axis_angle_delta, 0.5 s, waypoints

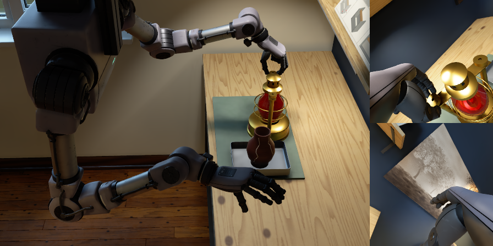R 505 -221 301, 65 -25 -72, 72 -12 69, 96, tips 15 -12 123, 26 105 124, 5 106 125, -16 106 122, -40 102 103. L 555 496 234, -1 0 -100, -99 14 1, 25, tips 16 -27 124, 22 -68 125, 5 -67 126, -11 -40 58, -27 -39 54. Base. Camera 430 -1086 1230, -10 78 -62, 99 11 -2

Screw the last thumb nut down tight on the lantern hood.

right position: 0.0 0.0 0.0
left position: 0.3 0.0 0.0; rotation: 0.00 -0.01 1.00 58.3; gripper: 2.4; thumb: -0.1 -0.1 0.0; index: 0.0 0.2 0.0; middle: 0.0 0.2 -0.1; ring: 0.0 0.0 0.8; little: 0.0 0.2 0.6
base: 0.0 0.0 0.0
